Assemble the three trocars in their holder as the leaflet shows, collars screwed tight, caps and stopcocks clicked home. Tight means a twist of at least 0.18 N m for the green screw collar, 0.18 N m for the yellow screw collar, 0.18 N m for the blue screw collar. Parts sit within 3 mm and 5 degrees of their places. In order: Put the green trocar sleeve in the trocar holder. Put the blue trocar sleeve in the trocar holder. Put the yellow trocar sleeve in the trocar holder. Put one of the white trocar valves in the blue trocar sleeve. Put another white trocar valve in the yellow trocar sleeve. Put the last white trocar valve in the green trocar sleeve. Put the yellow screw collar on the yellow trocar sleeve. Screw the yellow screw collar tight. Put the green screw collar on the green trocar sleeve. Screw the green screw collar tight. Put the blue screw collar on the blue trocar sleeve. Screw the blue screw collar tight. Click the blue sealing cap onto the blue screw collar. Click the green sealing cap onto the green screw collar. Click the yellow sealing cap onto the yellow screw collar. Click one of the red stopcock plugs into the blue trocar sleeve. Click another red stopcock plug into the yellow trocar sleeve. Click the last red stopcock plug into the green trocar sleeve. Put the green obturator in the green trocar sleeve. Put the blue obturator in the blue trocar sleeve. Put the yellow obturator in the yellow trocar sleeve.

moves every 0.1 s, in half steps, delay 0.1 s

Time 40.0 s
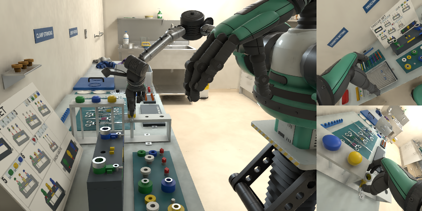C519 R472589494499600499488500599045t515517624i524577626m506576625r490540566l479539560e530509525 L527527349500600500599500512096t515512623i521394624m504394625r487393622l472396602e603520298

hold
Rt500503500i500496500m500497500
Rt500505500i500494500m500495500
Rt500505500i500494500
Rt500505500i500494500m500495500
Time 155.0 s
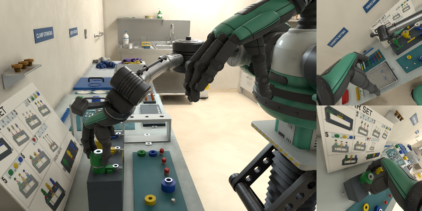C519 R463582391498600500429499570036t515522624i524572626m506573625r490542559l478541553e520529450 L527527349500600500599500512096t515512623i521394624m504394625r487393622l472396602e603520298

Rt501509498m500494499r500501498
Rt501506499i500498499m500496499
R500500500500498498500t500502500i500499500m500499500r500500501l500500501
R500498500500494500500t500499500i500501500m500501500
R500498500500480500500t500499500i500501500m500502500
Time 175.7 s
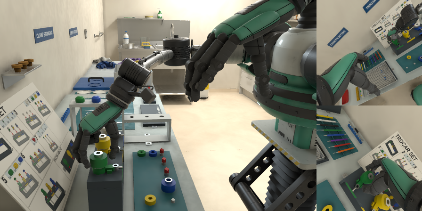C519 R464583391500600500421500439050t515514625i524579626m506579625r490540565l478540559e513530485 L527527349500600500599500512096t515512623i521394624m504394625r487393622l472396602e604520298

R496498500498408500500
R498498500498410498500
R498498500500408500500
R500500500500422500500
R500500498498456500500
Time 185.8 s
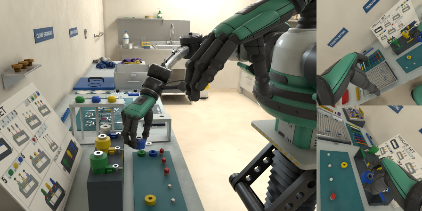C519 R482587427495599486444486418034t514523624i524572625m506571625r490542556l478542551e531528530 L527527349500600500599500512096t515512623i521394624m504394625r487393622l472396602e603520298

R431444538487456507500t505543481i497476492e500526498
R435450537487450509500t505541482i498477493m499479492
R439456535487448509500t504538485i498479494m499481493r500501499
R442466531487458507500t504533488i498482495m499483494
R449480526491474505500t503528491i497484496m499486496
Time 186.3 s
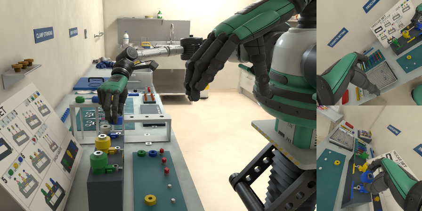C519 R465573437497596474481473406033t514524624i525572625m507571625r490543556l478542551e530533528 L527527349500600500599500512096t515512623i521394624m504394625r487393622l472396602e603520298

R468504518496486503500t503524493i498486497m499488497
R485524508500492502500t503521494i498488497m500489497
R498524504t503519495i498489498m500490497
hold
R500500500500500502500t502523494i498486497m500488496
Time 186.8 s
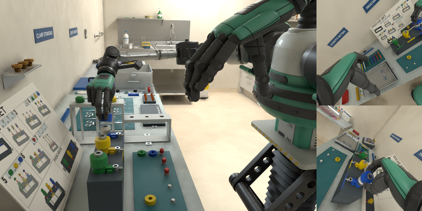C519 R457574441499595469495469405034t515523624i524572625m506571626r490543556l478542551e526536522 L527527349500600500599500512096t515512623i521394624m504394625r487393622l472396602e603520298

Rt503529491i498483496m500485495
Rt503532489i498482495m500484494
hold
hold
R502506500t503531490m499486495
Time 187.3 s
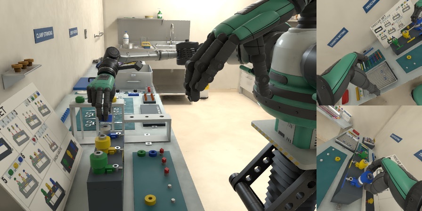C519 R457574441498595469495469405033t515523624i524571625m507570625r490543556l478542551e526536522 L527527349500600500599500512096t515512623i521394624m504394625r487393622l472396602e603520298

R502512500500498502500
R500516500t503529491i498485496m499487496
R500512500t503527492m500488496
R500508496502500500500t503526492i498486496
R499504490506500501500t502525493i498487497m500489497
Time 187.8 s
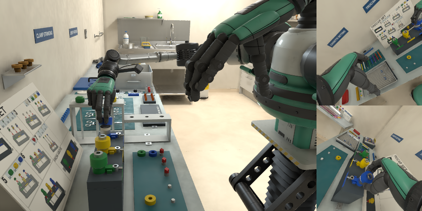C519 R457577441498595469496469405034t515522624i524571625m506570625r490543556l478542551e526538522 L527527349500600500599500512096t515512623i521394624m504394625r487393622l472396602e603520298

R500504486514500500500
R499506488524500499500m500489496e484474482
R501504494526500499500e482468482
R500504500524500499500
R500504502516500500500
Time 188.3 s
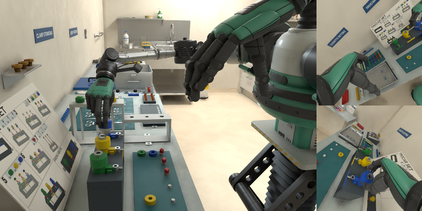C519 R457579439498598483496483402034t515522624i523572625m506571625r490543556l478542551e523534519 L527527349500600500599500512096t515512623i521394624m504394625r487393622l472396602e603520298

R500506500t503526492i499486496m500488496
R500506496506500501500
R501506494510500499500t503528492
R501504492514500500500t503529490i498485496m499487495
R498504496514500500500t503530490i497484496m499486495
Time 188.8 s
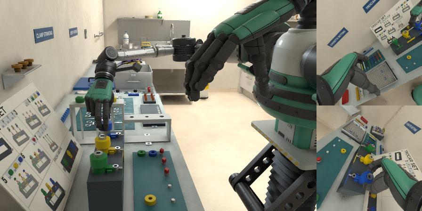C519 R457580439499600493496493400034t515522624i524571625m506571625r490543556l478542551e522531516 L527527349500600500599500512096t515512623i521394624m504394625r487393622l472396602e603520298

R500502498510500499500
Rt503531490
hold
Rt503530490
hold
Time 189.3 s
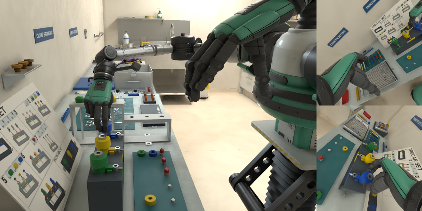C519 R457581438499600500496500400034t515523624i523572625m506570625r490543556l478542551e520530514 L527527349500600500599500512096t515512623i521394624m504394625r487393622l472396602e603520298

Rt503529491i499484496m500487496
hold
R502500498
Rt502527492i498485497m500488496
hold
Rt502526492i498486496
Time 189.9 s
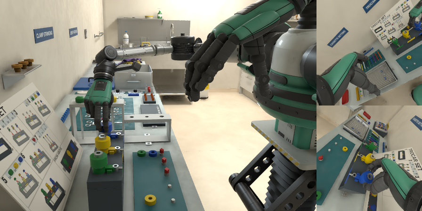C519 R457581438499600500496500400034t515523624i524572626m506571625r490543556l478542551e521530514 L527527349500600500599500512096t515512623i521394624m504394625r487393622l472396602e603520298

Rt503525493i498486496m500489496
R500500500500520500500t502523494i498487497m500490497
R502500500500558498500t503524493
R504502500500586498500t503526493i498487497m500489497e527470547
R504502500498592500500
R502502498498590500500t503528491i498485496m500487495
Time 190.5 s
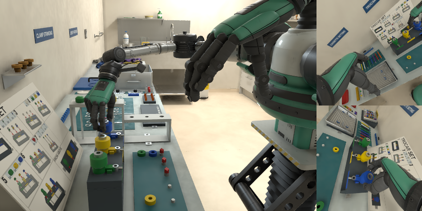C519 R457581438500600500463500407034t514522624i524571625m506571626r490543556l478542551e523527520 L527527349500600500599500512096t515512623i521394624m504394625r487393622l472396602e603520298

R502502498500590500500
R502502498500592500500
R500502498500596500500t505529491i498484496m500486495
R500502498500604500500t506530490m500485495
R500502498502614500500t506531490i498483496
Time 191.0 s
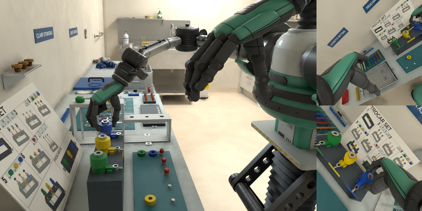C519 R458581438500600499408500462033t513523624i524571625m506571625r490543556l478542551e524521521 L527527349500600500599500512096t515512623i521394624m504394625r487393622l472396602e603520298

R500502496502618500500t505530490i498484496m500486495e458498412
R498500496502620500500
R500500498502620498500t505528491m500487496e464506393
R500502498502620498500
R500502498502620498500t504527492i498485496e481510387
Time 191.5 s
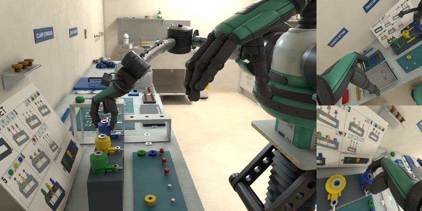C519 R457581438499600498419500558034t514523624i524572625m506571625r490543556l478542551e515521500 L527527349500600500599500512096t515512623i521394624m504394625r487393622l472396602e603520298

R500502498502620498500e491500386
R500500500500620498500m500488496
R502502500500616498500t504526492i498486496e505512392
R502502498500578498500
R502500498500534500500
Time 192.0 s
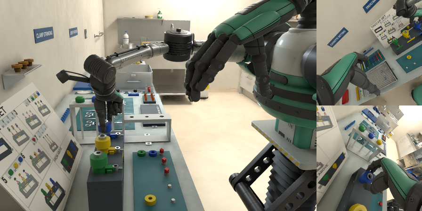C519 R457581438499600499509501600034t514523624i524571625m506571625r490543556l478542551e513524473 L527527349500600500599500512096t515512623i521394624m504394625r487393622l472396602e603520298

R502500500t504529491i498484496m500486496
R502500500500500500500t504530490i498483496m499486495
Rt504531490
Rt503525493i499486497m500489497
Rt501510498i499495499m501496499
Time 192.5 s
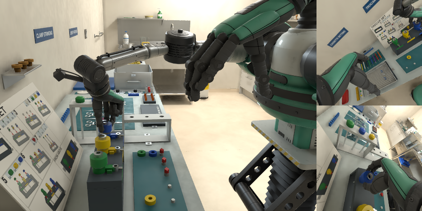C519 R457581438499600500523500597033t515523624i524572625m505570625r490543556l478542551e514524469 L527527349500600500599500512096t515512623i521394624m504394625r487393622l472396602e603520298

R500500500500498500500t500499500i499500500m501500500
R500500500500492500500t500499500i499501500m500501500
R500500500500486500500t500498500i500502500m500502500
R500500500500470500500t500498500i500502500m500502500
R500500500500450500500t500495500i500505500m500505500r500499501l500500501e495480542
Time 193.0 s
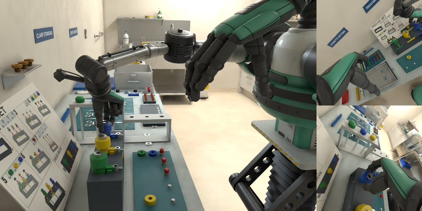C519 R457581438499600500518500598038t516520624i523574626m506572626r490543556l478542551e513524470 L527527349500600500599500512096t515512623i521394624m504394625r487393622l472396602e603520298

R500498500500422500500t500494500i500506500m500506500r500498504l500498504
R500498502500400498500l500499503
R502498502500388498500t500498500i500501500r500498506l501498505e507466595
R502500502500386500500r500500504l501500503
R504500500500384500500r500500504l500500503e520472601
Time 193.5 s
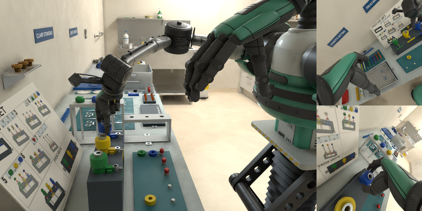C519 R457581438499600500450500587050t515514624i523580626m506579626r490541560l478540554e513517487 L527527349500600500599500512096t515512623i521394624m504394625r487393622l472396602e603520298

R502500500500384500500r500500502l500500502
R502498500500384500500r500500502
R502500500498384500500r500500502l501500501e537504591
R502500500498386498500l501500501
R500500502498388498500r500499501e531504558 Le500500502
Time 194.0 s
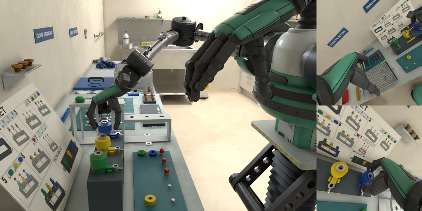C519 R458582438500600500400500502050t515514624i523579626m506579626r490541565l478540558e520514512 L527527349500600500599500512096t515512623i521394624m504394625r487393622l472396602e603520298

R498500502498398500500
R496498502498412502500l500499501
R498498502498418500500
R498498500498418500500
R498500500500418500500e488560486
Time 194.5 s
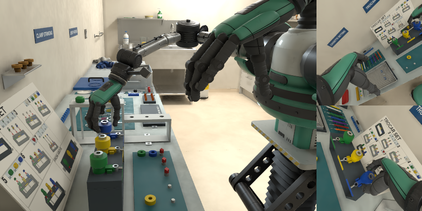C519 R458581438500600500433500426050t515514624i523579626m506579626r490540566l479539559e525518521 L527527349500600500599500512096t515512623i521394624m504394625r487393622l472396602e603520298

R498500500500414500500e479570469
R500502502500402498500
R500500502500400500500
R500500498498434500500
R500500498500472500500
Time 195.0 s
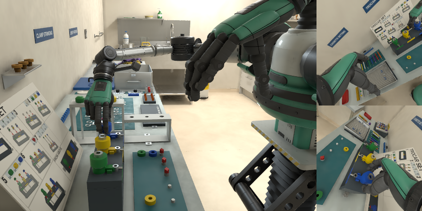C519 R458581439500600500506500400050t515514624i523579626m506579626r490540566l479539560e519531512 L527527349500600500599500512096t515512623i521394624m504394625r487393622l472396602e603520298

hold
hold
hold
hold
R498500500
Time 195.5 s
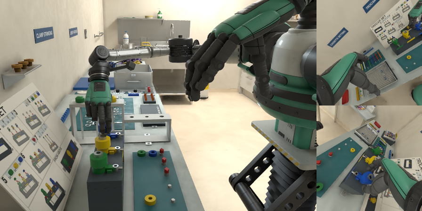C519 R458581438500600500518500402050t515514624i523579626m506579626r490540566l479539560e518531508 L527527349500600500599500512096t515512623i521394624m504394625r487393622l472396602e603520298

R498500502
hold
hold
Rt500501500i500499500m500499500
R500500500500502500500t500505500i500495500m500494500
hold
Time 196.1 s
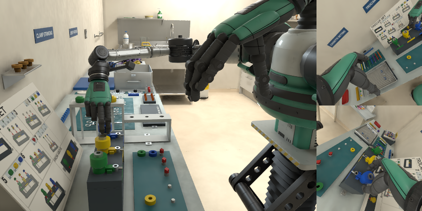C519 R457582439500600500518500402049t515515624i523579626m506579626r490540566l479539560e518531508 L527527349500600500599500512096t515512623i521394624m504394625r487393622l472396602e603520298

R500500500500504500500t500505500i500495500m500494500
R500498500500506500500t499500500i500499500m500499500
R500498500500518500500t500512498i500493499m500493498r500501499l500501499
R500498500500534500500t502525493i499487497m500487495r500500497l501500497
R502500502500564500500t503534489i499483496m499483494e524484553
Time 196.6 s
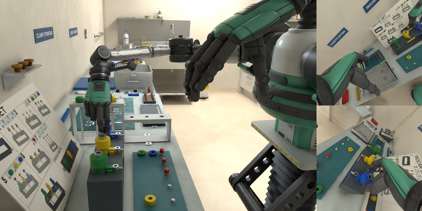C519 R457582438500600500508500400036t515521624i523572625m506572625r490540565l478539559e519531510 L527527349500600500599500512096t515512623i521394624m504394625r487393622l472396602e603520298

R502500500500588502500t503527492i499488497m499486495r500500497l501501497
R502498500500596502500t502521495i499489498m499488497r500500497l501501497
R502498500498594502500t501515497i499492499m500491498r500500497
R500500498498590500500t501510498i499495499m500493498r500500497l500500498
R500500498500592498500t501507499i499496499m500494499r500500497l500500498
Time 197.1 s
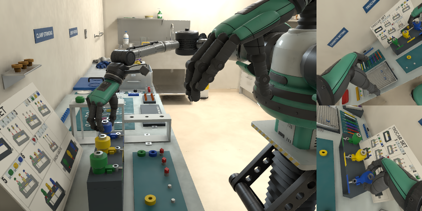C519 R458582438499600500439499421034t515522624i524571625m506572625r490540561l479540555e525525522 L527527349500600500599500512096t515512623i521394624m504394625r487393622l472396602e603520298

R500500500500596500500t501505499i499498499m500496499l500500498
R500500500500602500500t501504499r500501499l500501499
R498500500500610500500t501503500i500499500m500497499r500502500l500501500
R498500498500618500500r500502501l500500502e461494425
R498500498502622500500t501507499i500497500m500495499
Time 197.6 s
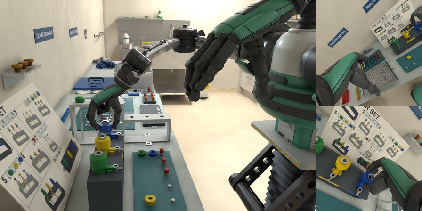C519 R458582438500600499400500497037t515520624i524572625m506572625r490541558l479541553e522522517 L527527349500600500599500512096t515512623i521394624m504394625r487393622l472396602e603520298

R500500500502622500500l501500500
R500500500502622500500t501506499i499498500m500496499r499500499l500500499e467510389
R500500500500622498500t501504499i499499499m500497499r499500500
R502500500500620498500r500500501l500500501e483498385
R502500498500620498500t501503500i500500499r500500502e493496386
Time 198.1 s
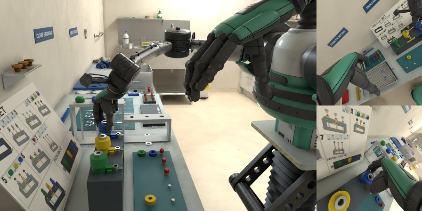C519 R457582438498600499448500586036t515520624i523571625m506572625r490542559l478540553e514523493 L527527349500600500599500512096t515512623i521394624m504394625r487393622l472396602e603520298

R500498498502620498500t501505499i500499500r500499502l501500502
R502502498500596498500t501510499i500496500m500494499e505514406
R504500498500550498500t502516497i499493499m500492498r500500499l500500499
R502498500500514500500m499491498r500501497l500500498
Rt501512498i499494499m499493498
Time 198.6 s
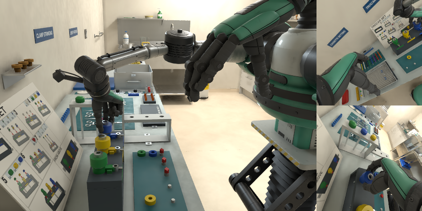C519 R457582438499600500520500598035t515522624i523571625m507572626r490541560l479540554e514524470 L526527349500600500599500512096t515512623i521394624m504394625r487393622l472396602e603520298

Rt501508498i500496499m500494498r500501497l500501498
Rt500506499i500497500m500496499
Rt500504499i500498500
R500498498i500499500m500497499r500500501l501500501
Rt500503500i500499500m500497499r500499502l501499502
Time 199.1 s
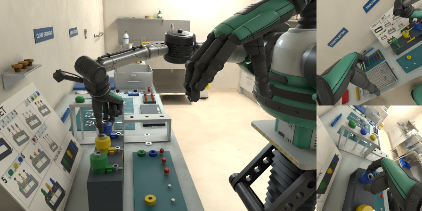C519 R457582438499600500520500598036t515521624i524571625m506572626r490542557l478541552e514524470 L527527349500600500599500512096t515512623i521394624m504394625r487393622l472396602e603520298

Rt500503500r500499503l501499503
Rr500499503
hold
Rt500502500m500498500
R502500500500498500500t500501500i500499500m500499500r500500499
R502500500500494500500t500499500i500501500m500501500l500500499
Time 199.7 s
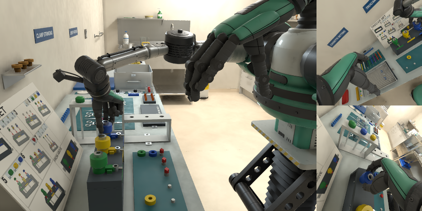C519 R457582438499600500520500598037t515520625i524571626m506572626r490541561l479540555e514524470 L527527349500600500599500512096t515512623i521394624m504394625r487393622l472396602e603520298

R500500500500482500500t500499500i500502500m500501500
R500498500500464500500t500498500i500502500m500502500
R500498500500430500500t500497500i500503500m500503500
R500498500500400500500t500495500i500506500m500506500r500500501l500500501e498466584
R502500502500384500500r500500502l500500502
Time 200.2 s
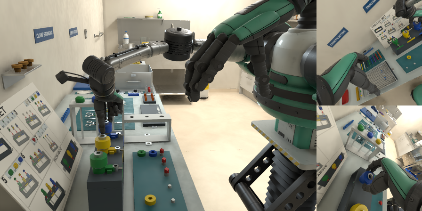C519 R457582438499600500493500600042t515518625i524574626m506575626r490541560l479540554e513522477 L527527349500600500599500512096t515512623i521394624m504394625r487393622l472396602e603520298

R504500502500382500500t500498500i500503500m500502500r500499504l500500503
R502500500500382498500r500499504e520476603
R502498500500380498500l500500502
R502500500500380500500r500500502e534490603
R504500500498382500500l500500501
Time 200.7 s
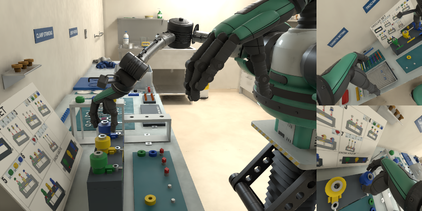C519 R457582438500600500411500545050t515514625i524579626m506579626r490540564l478540557e516515502 L527527349500600500599500512096t515512623i521394624m504394625r487393622l472396602e603520298

R502500500498384498500
R500498502498388500500l501499501e531504562
R498500502498400500500l501499501
R498498502498412500500
R498500500498416500500
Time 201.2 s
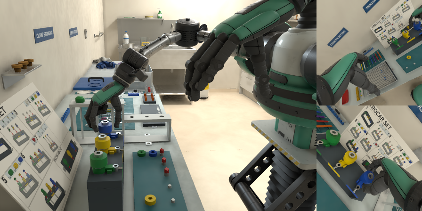C519 R458582438500600500414500450050t515515625i524579626m506579626r490540566l479539559e525516520 L527527349500600500599500512096t515512623i521394624m504394625r487393622l472396602e604520298

R498500500498418500500
R498500502500418500500e488554486
R498500502500414500500e481568472
R500502502500404500500
R500500500500398500500
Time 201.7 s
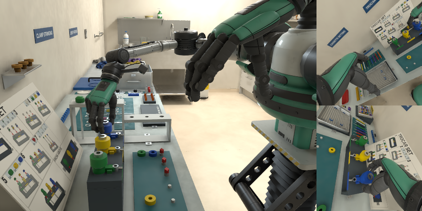C519 R458582438500600500469500405050t515515625i524579626m506579626r490540566l479539559e523527519 L527527349500600500599500512096t515512623i521394624m504394625r487393622l472396602e603520298

R500498498498426500500
R500498498498466500500
R500500500
R502500502502500500500
Rt500503500i500497500m500497500
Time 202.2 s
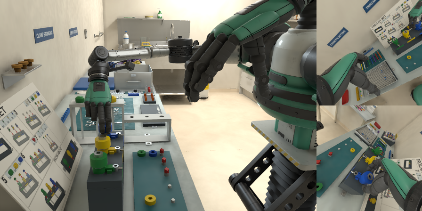C519 R457582438500600499519499402050t515515625i524579626m506579626r490540566l479539559e518532508 L526527349500600500599500512096t515512623i521394624m504394625r487393622l472396602e603520298

Rt500505500i500495500m500494500
Rt500505500i500494500
R498498498500504500500t500505500i500495500m500496500
R500498500500506500500t500510498i499494499m500494498
R500498502500518500500t501522495i499489498m500488496r500500497l500500498
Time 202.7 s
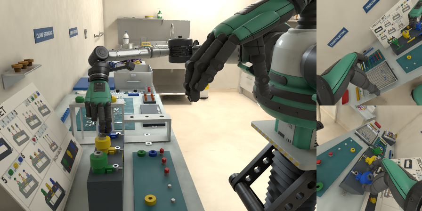C519 R457582438500600500518500402039t515519625i524573626m506573626r490540566l479539559e518532508 L527527349500600500599500512096t515512623i521394624m504394625r487393622l472396602e603520298

R500500502500532500500t501520495i499491498
R500500500500560500500t501516496m499490497r500500497l501500497
R502500500500586500500t501512498i499495499m499492498r500500497e531476562
R502498500500598502500t501508499i499497500m500494499l501501498
R502498500500594502500t501506499i500498500m500495499r500500497l500500498
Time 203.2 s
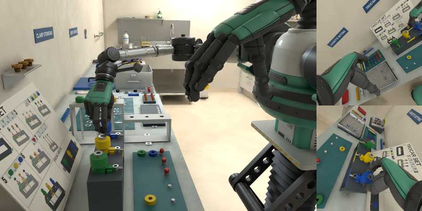C519 R457582438500600500478500402035t515522624i524570625m506572625r491540562l479539556e522530517 L527527349500600500599500512096t515512623i521394624m504394625r487393622l472396602e603520298

R502500500500590500500t501504499i500498499m500496499l500500498
R500500500500592500500t501503499i500499499m500496499r499501499l500501499
R500500498500594500500t501502500r499502500l500501500
R500500498500600500500t501504500r499501501l500500501
R500500498500610500500t501508499i499497500m500494499
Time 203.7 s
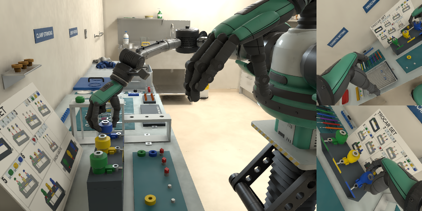C519 R458582438500600500414500449037t515520624i524571625m506573626r490541560l479540554e525523522 L527527349500600500599500512096t515512623i521394624m504394625r487393622l472396602e603520298

R500500500500618500500t501510498i499496499m500493498r500501499l500500499
R500500498500622500500t501508499i499496500m500494499r500501498l500501498e458500410
R500500498502622500500t501505499i500498500m500495499
R500498498502622500500t500504499m500496499
R500500500500620498500t500503500i500499500r500500501l501500501e473514388
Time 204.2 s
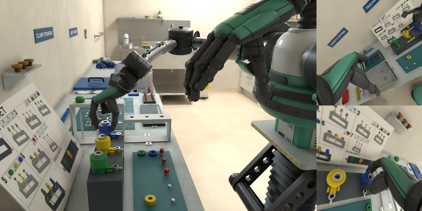C519 R457582438499600499411500545036t515521624i524571625m507572626r490542559l478541553e516523504 L527527349500600500599500512096t515512623i521394624m504394625r487393622l472396602e603520298

R502502498500620498500m500497499r500500502l501499502e483498387
R502500498500622496500t501503500r500499503e492484382
R502498498500622498500i499500500l500499502e498494381
R502498498500600498500t502502500r500499502l500499502
R504500498500554498500r500500502
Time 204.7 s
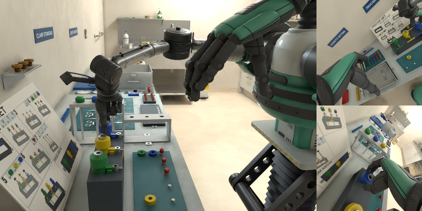C519 R457582438498600499495501600037t515520625i524571626m507573626r490541561l479540555e513523477 L527527349500600500599500512096t515512623i521394624m504394625r487393622l472396602e603520298

R504500500500518498500l501500502
Rt500502499
Rr500500501
R500500498i501500500
Rt500504499i501499499
